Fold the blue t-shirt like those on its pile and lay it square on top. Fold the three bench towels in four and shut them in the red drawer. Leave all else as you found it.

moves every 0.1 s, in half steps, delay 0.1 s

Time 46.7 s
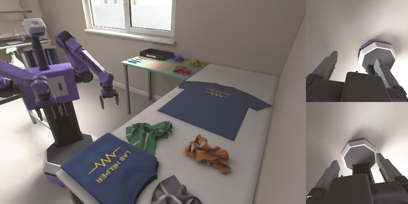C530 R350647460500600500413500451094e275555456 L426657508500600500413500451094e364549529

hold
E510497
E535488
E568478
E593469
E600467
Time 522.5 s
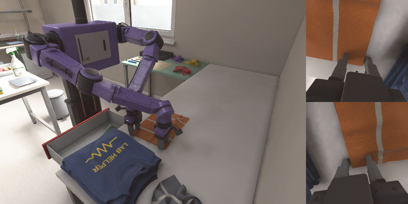C530 R514656411502600503554496584044e436568414 L476656436502600504447504415044e501543489

hold
hold
hold
R500502500 L500502500
R500502500498500501494 L501502502500500500494
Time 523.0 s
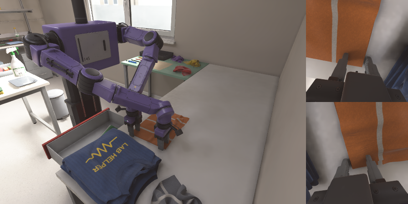C530 R514656412502600503553496585044e436568415 L476656436502600503447504415044e501543489

R500502503 L501502504
R501502504500500500492 L502502506501500502489
R503502508 L505502506
R505502506500500500494 L505502506500500500492
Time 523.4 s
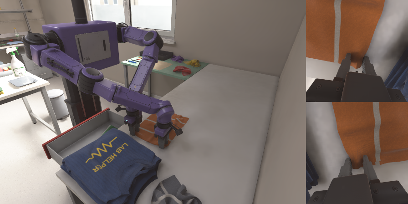C530 R515656412502600503553496585030e436568415 L476656437502600504447504415032e501543489

R506502508 L506502508
R506502508500500500493 L506502508500500500494
R505502509 L506502508
R505504506500500500494 L506502508500500500494
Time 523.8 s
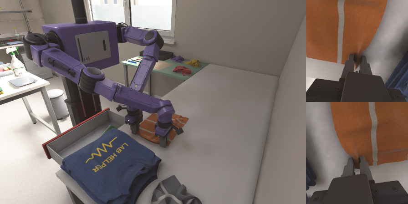C530 R516656414502600503553496585017e437568418 L477656438502600504447504415018e502543490

R505504506 L505502509500500500500
R505502506498500501495 L505502509500500500495
R505504509 L506502508
R505504506 L505502506
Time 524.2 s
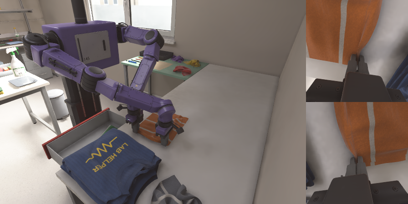C530 R516656415502600503553497585006e438569421 L478656440502600503447504415008e503542491

L504502505
R502504503
L501502502500500500496
hold
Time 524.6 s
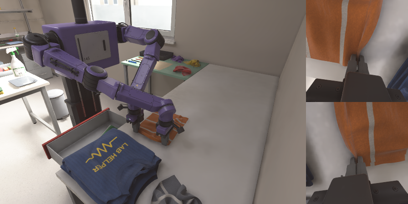C530 R517656415502600503553497585006e439569423 L478656440502600503447504415006e503542491

hold
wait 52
R501490502 L501490502e510496510
R504476505500502500500e491490466 L504476505500502503500
R506454508497504500495 L507454512497504502500
